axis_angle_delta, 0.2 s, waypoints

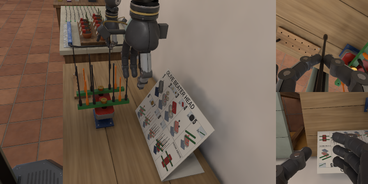R 505 -356 478, -1 1 -100, 0 100 1, 34, tips 0 -26 145, 23 25 147, 0 26 147, -23 25 147. L 546 215 310, -4 9 -99, 37 -93 -10, 1, tips 0 11 145, 23 -82 143, 0 -8 146, -23 -82 144. Base. Camera 356 -762 746, 29 76 -59, 95 -30 8

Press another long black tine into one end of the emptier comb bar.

right position: 0.0 0.0 0.0; rotation: 0.91 -0.41 -0.07 0.1; gripper: 3.4; thumb: 0.0 0.0 0.0; index: 0.0 0.1 0.0; middle: 0.0 0.0 0.0; ring: 0.0 -0.1 0.0
left position: 1.1 -5.3 1.3; rotation: -0.02 0.03 -1.00 0.7; gripper: 0.0; thumb: 0.0 -0.8 -0.3; index: 0.0 0.2 0.1; middle: 0.0 1.1 -0.5; ring: 0.0 0.1 0.0
base: 0.0 0.0 0.0
